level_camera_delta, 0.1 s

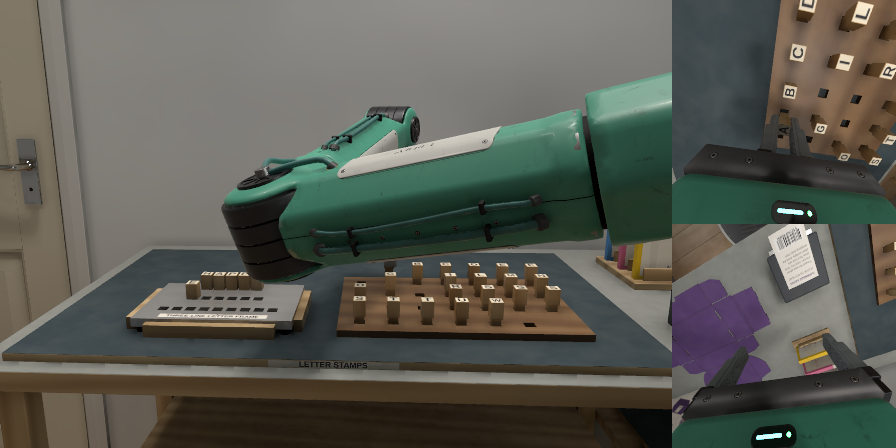R 619 74 780, 0 100 0, -95 0 30, 110. L 88 253 881, 1 100 1, -6 1 -100, 16. Base. Camera 320, 0 22 98, 100 1 0

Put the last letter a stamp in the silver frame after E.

R500500500500500500500 L478465492500500500484 B500500500
